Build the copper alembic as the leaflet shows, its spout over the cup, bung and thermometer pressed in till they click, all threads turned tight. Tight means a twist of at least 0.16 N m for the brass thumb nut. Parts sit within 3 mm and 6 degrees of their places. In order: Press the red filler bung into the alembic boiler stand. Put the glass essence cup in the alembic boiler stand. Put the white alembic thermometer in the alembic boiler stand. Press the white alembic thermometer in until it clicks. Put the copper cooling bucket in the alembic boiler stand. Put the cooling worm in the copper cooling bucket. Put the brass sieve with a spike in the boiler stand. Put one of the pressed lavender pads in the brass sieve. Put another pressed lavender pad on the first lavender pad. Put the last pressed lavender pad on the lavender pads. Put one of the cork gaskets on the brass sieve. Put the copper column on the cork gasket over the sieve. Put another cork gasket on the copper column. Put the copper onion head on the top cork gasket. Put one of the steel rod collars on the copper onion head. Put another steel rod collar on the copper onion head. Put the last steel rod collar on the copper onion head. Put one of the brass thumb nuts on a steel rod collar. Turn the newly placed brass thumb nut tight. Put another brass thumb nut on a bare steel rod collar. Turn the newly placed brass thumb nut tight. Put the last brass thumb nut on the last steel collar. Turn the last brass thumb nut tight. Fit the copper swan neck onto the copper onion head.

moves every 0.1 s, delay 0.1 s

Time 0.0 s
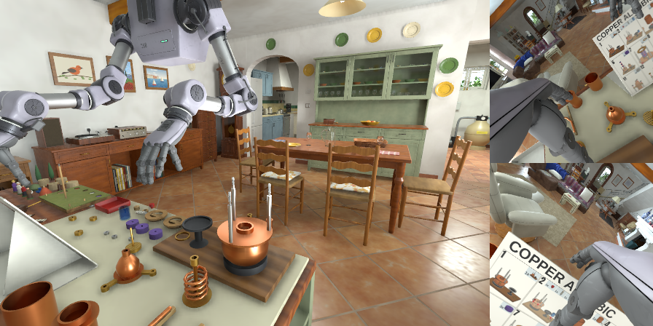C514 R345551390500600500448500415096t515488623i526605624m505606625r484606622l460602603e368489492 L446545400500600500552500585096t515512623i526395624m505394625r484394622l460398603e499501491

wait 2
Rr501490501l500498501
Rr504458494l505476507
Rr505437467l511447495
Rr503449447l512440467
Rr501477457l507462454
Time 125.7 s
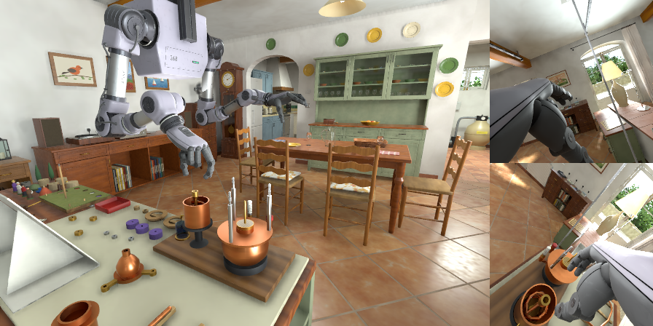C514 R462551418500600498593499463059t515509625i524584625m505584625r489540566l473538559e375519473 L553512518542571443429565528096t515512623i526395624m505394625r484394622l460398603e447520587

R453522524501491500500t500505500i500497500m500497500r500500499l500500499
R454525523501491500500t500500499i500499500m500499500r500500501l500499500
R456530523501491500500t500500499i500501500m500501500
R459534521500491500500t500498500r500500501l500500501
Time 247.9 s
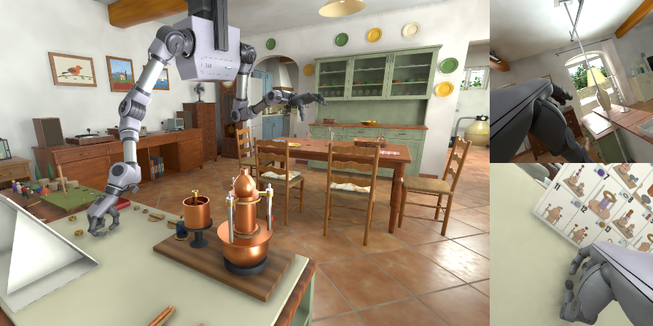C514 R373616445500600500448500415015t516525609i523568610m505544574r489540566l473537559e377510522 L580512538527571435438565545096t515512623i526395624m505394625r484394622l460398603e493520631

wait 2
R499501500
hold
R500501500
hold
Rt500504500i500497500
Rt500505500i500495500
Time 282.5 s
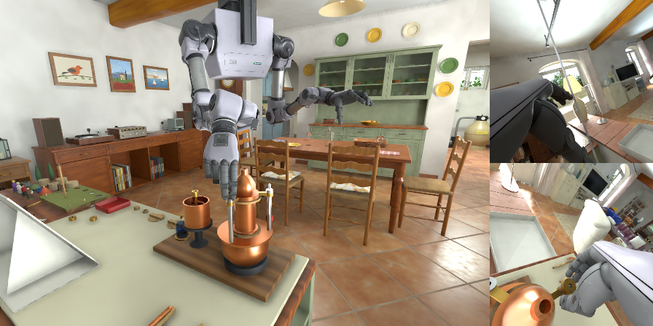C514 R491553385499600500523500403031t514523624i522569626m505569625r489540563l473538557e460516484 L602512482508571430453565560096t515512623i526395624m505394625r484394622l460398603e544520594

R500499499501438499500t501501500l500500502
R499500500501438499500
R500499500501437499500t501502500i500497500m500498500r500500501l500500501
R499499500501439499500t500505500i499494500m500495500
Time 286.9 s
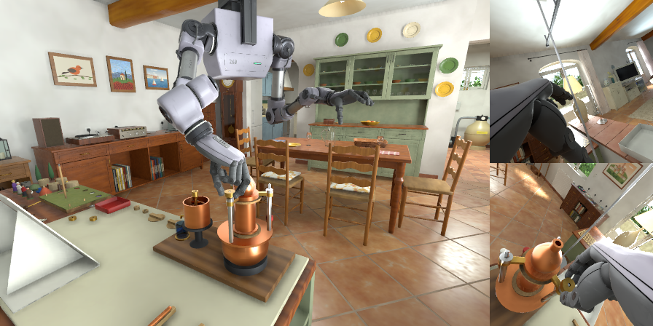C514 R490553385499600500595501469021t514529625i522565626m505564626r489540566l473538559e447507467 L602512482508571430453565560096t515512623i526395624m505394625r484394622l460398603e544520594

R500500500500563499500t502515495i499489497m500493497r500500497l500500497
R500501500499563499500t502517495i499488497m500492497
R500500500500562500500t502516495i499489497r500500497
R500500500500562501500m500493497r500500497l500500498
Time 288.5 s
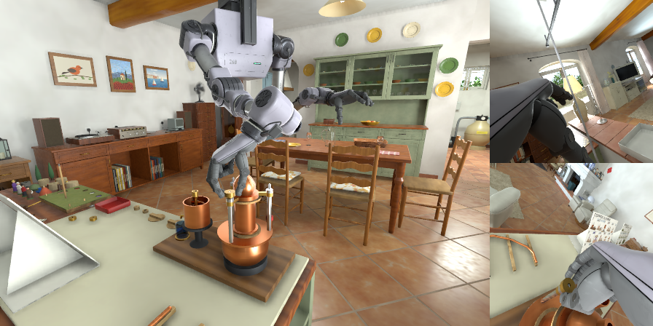C514 R490553385500600500401500489025t515526625i522567626m505566625r489540560l473538554e486493463 L602512482508571430453565560096t515512623i526395624m505394625r484394622l460398603e544520594

hold
R501500499500485500500t500499500i500501500r500500501l500500501
R502499498500463499500r500500504l500500503
R501501500501446500500m500501501r500500505l500500504
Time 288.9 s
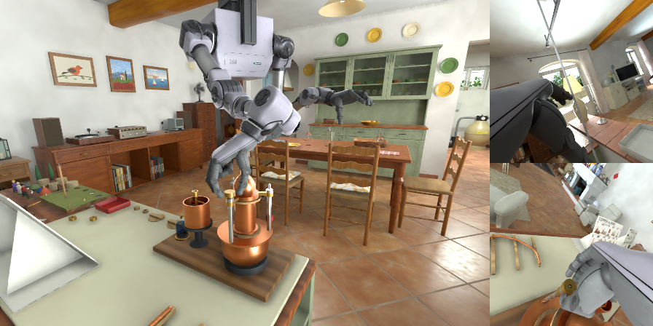C514 R491553384500600500403500474030t515524624i523570626m505568625r489540560l473538555e485495465 L602512482508571430453565560096t515512623i526395624m505394625r484394622l460398603e544520594

R500501501500440500500r500500504
R499500500499438500500r500500503l500500502
R499499501499438500500
R500499501499438500500l500500501
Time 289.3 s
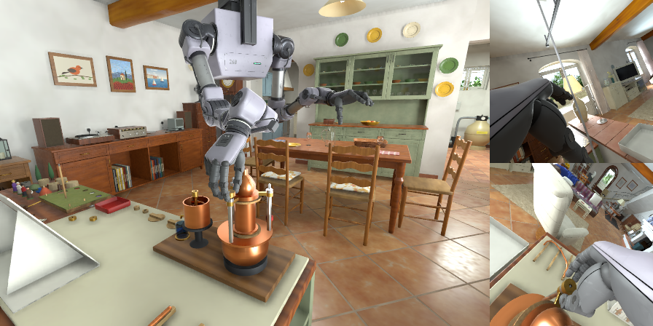C514 R490553384500600501455501411030t515524624i523570626m505569626r489540565l473538559e474511481 L602512482508571430453565560096t515512623i526395624m505394625r484394622l460398603e544520594

R500499500499437499500
R499500500500437499500
R500499500500437499500
R501499500500437499500
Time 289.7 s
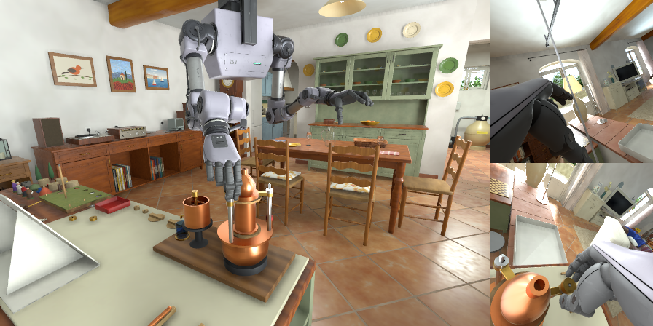C514 R490553385499600501551501414030t515524624i523570626m505569626r489540566l473538559e454515481 L602512482508571430453565560096t515512623i526395624m505394625r484394622l460398603e544520594

R500499500500438499500
R500499499501438499500t500502501i499495500m500496500
R500498499501438499500t500504501i499493500m500494500
R500497500501463498500t500504500i499493499
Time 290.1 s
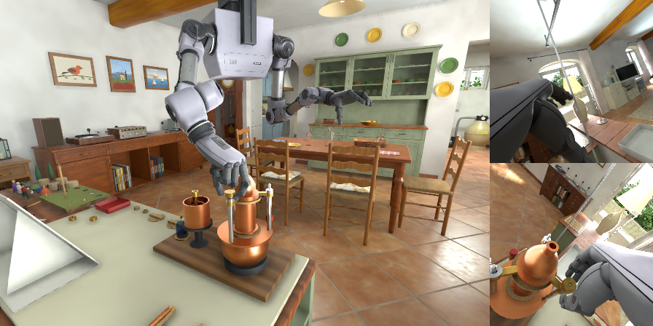C514 R490553384498600500599502486025t515526625i522566626m505566626r489540566l473538559e449504463 L602512482508571430453565560096t515512623i526395624m505394625r484394622l460398603e544520594

R500498500501512498500t500506500i499493500m500494500
R500502502501547499500t500501499i500498499m500494499
R501502502500560500500t501500500m500494500
R500501501500563500500t502508498i500494498m500497498
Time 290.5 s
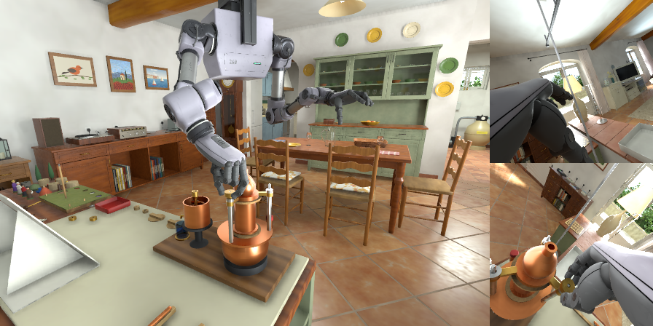C514 R490553384499600500589501454021t514526625i522564626m505561626r489540566l473538559e447508468 L602512482508571430453565560096t515512623i526395624m505394625r484394622l460398603e544520594

R500501501500562500500t502515496i499491498m500495497r500500497l500500498
R500501501500563500500t502521494i499489497m500492495
R501500500499562500500t502519495r500500497l500500497
R501500500499563501500r500500497
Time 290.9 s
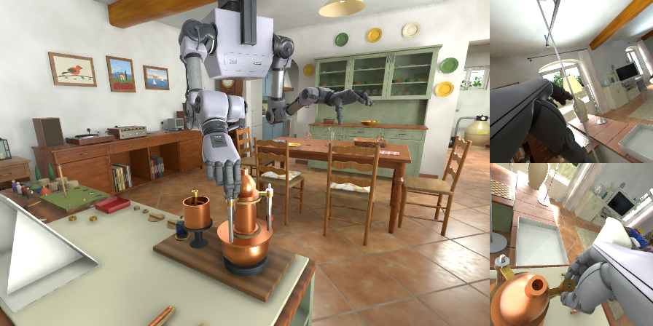C514 R490553384501600501510501400019t514528624i522563626m505561625r489540563l473538557e461516484 L602512482509571430453565560096t515512623i526395624m505394625r484394622l460398603e544520594

R501500500500562501500l500500498
R501500500500563501500r500500497l500500498
R501500500500563501500
R501500499500561501500t502509498i500495499m500496499r500500499
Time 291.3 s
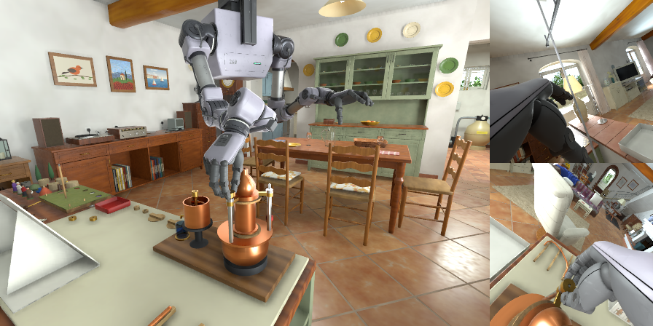C514 R490553384501600500429501430019t513528624i522563626m505561625r489540560l473538555e477508478 L602512482509571430453565560096t515512623i526395624m505394625r484394622l460398603e544520594

R501500499500557501500t501500500i500501500m500499500r500500501l500500501
R501500500500542501500t501500500m500501500r500500502
R501500500500502501500t501500500i500501500
R501500500501465500500t501499500i500501500m500500499
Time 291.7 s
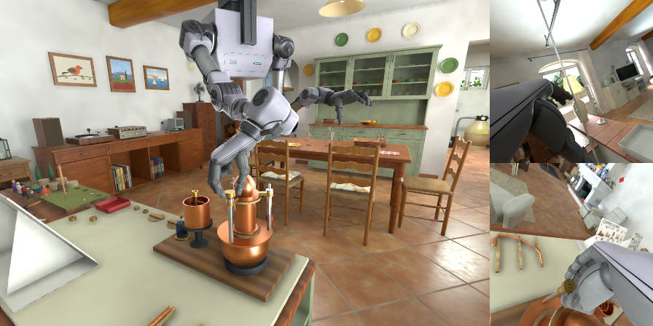C514 R491553384501600499404500472023t513527625i522564626m505564626r489540561l473538555e484498467 L602512482508571430453565560096t515512623i526395624m505394625r484394622l460398603e544520594

R500501502501445500500m500500499
R500500500500440500500t500495500i501505500m500504500
R501500500499438500500t500496500i501506500m500506500r500500502l500500502
R500500501499438500500t501498500i500504500m500505500r500500503l500500503
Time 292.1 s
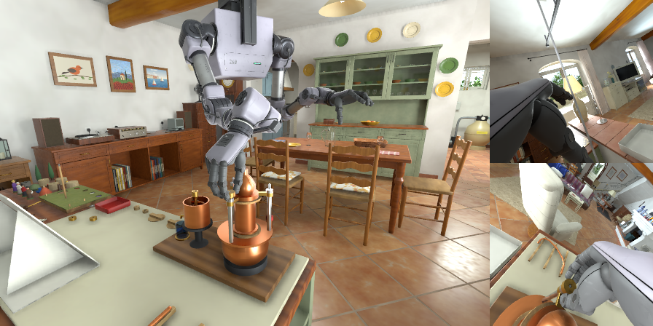C514 R491553384500600501455501411030t514523625i522569626m505568625r489540562l473538556e473512482 L602512482508571430453565560096t515512623i526395624m505394625r484394622l460398603e544520594

R500499500499438499500t501501500m500502500r500500504l500500503
R500499499500439499500l500500502
R500499500500439499500
R500500500500438499500
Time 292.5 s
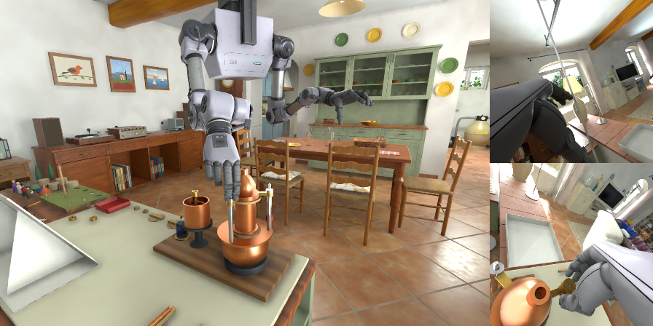C514 R491553385499600501540501409031t515524625i523570626m505570625r489540566l473538559e456515482 L602512482508571430453565560096t515512623i526395624m505394625r484394622l460398603e544520594

R500500500500437499500
R500499499501438499500t500503500i500497500m500498500
R500499500501438499500t500506500i499493500m500495500
R500498500501443499500t500506500m500495500
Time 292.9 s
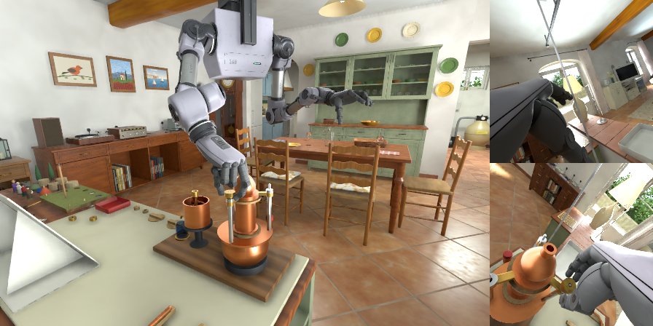C514 R490553385498600499597501474026t515526625i522567626m505568625r489540566l473538559e448507466 L602512482508571430453565560096t515512623i526395624m505394625r484394622l460398603e544520594

R500498500501462498500t500506500i499493500m500495500
Rt500500499i500498499m500495500
R500499501502497500500t500500499m500495500
Rt500506498i499494498m500499499
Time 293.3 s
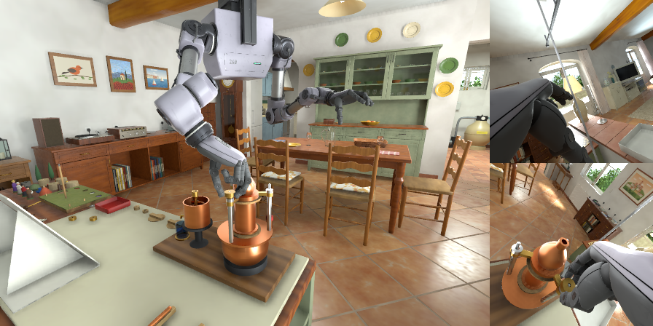C514 R490553385500600500600500507022t515527625i522565626m505563626r489540566l473538559e451500458 L602512482508571430453565560096t515512623i526395624m505394625r484394622l460398603e544520594

Rt501514497i499491498m500497498r500500498l500500499
R499500500500504500500t501517496i499490498m500496497r500500497l500500497
R499500500500525500500m500495498
R500500501500548500500r500500497
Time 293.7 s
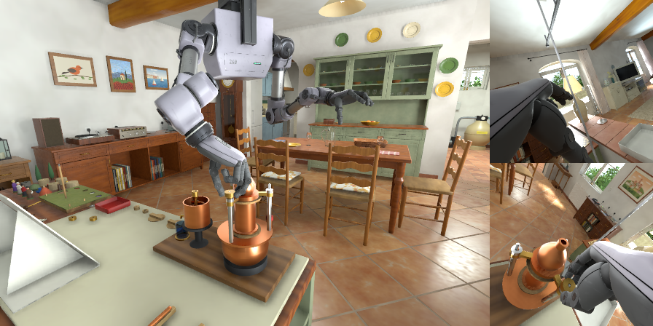C514 R490553385499600500600501494019t515529624i522564626m505563625r489540563l473538557e449503461 L602512482508571430453565560096t515512623i526395624m505394625r484394622l460398603e544520594

R500500502500559499500t502515496i499489497m500494498r500500497l500500498
R500500501500562499500t503517496i499488497m500493497l500500498
R500500501500563500500t504518495m500492497r500501497l500500498
R500500500499562501500t504519494i499487496m500491496l500501498
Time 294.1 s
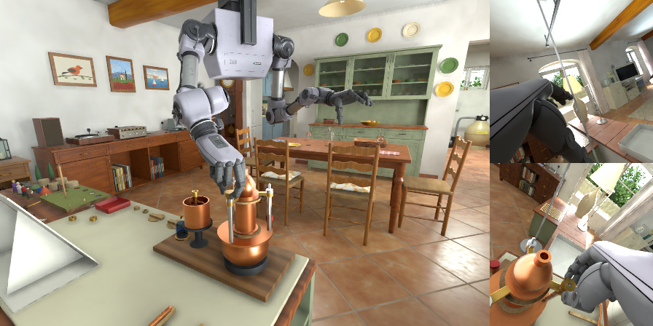C514 R490553385501600501560500420019t514530625i522564626m505563625r489541560l473538554e450514479 L602512482508571430453565560096t515512623i526395624m505394625r484394622l460398603e544520594

R500501500499562501500r500501497l500501498
R501501500500563501500l500501498
R501500500500563501500
R500500500500562501500m500492497r500501499l500501499
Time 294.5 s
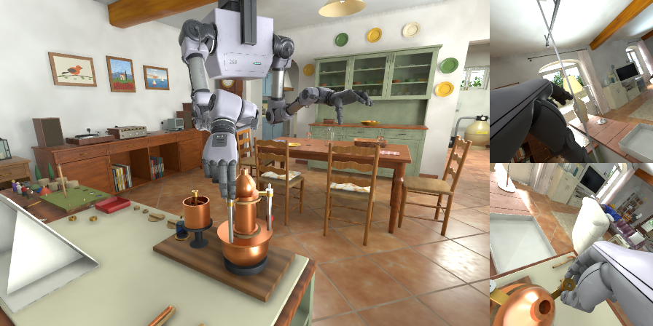C514 R490553385502600500476501403019t514529625i522563626m505563625r488542557l473539552e468514485 L602512482509571430453565560096t515512623i526395624m505394625r484394622l460398603e544520594

R500500500500562502500
R500500500500562502500t503514496i499491497m500494498
R500500500500559501500t501505499i500497499m500498499
R500500500501554501500t500501500i500501500m500501500r500499501l500499500
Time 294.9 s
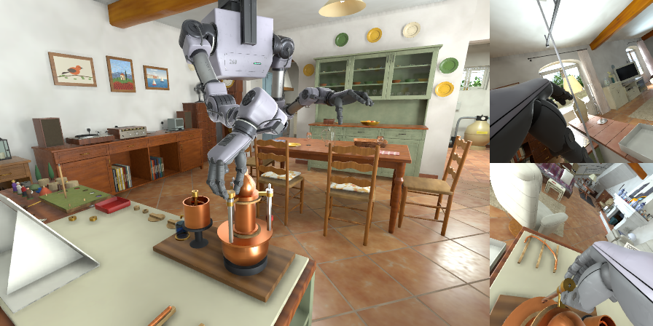C514 R490553385501600499410500456019t514528625i522563626m505563625r488542556l472540552e482503472 L602512482509571430453565560096t515512623i526395624m505394625r484394622l460398603e544520594

R500499500501520501500t500500499
R500499501501477501500t501500500i500501500m500501500
R500502503501450500500t501499500i500501500m500500499
R500501501500441500500t500498500i500503500m500503500
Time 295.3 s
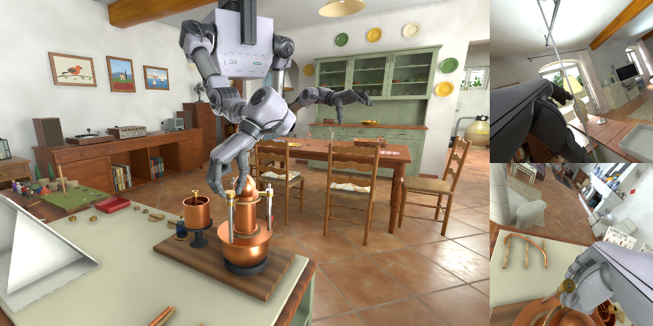C514 R490553385500600500416500445023t515527625i522566626m505565625r488541557l473539552e480505474 L602512482508571430453565560096t515512623i526395624m505394625r484394622l460398603e544520594

R500500500500438500500t500496500i501507499m500506500r500499502l500500503
R500500501500438500500t500497500i501505499r500499505l500499505
R499500500499438499500i500502499m500502500r500499506
R499499499499437499500i500499500r500500506l500499504
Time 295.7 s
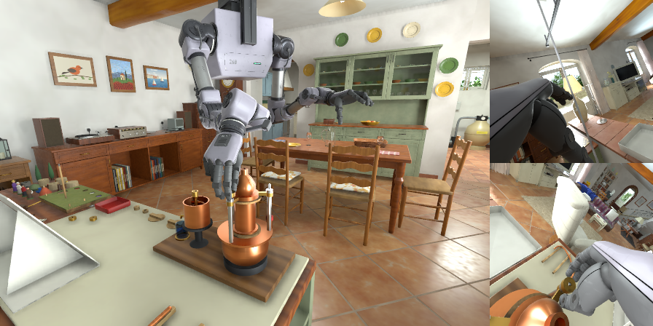C514 R490553385500600501489501401032t514524625i523571625m505570625r489540562l473538556e466515485 L602512482508571430453565560096t515512623i526395624m505394625r484394622l460398603e544520594

R500499500500438499500r500500504l500500503
R501499500500437499500t500501500i500499500
R500499500500438499500
R500499499500436499500r500500501l500500501
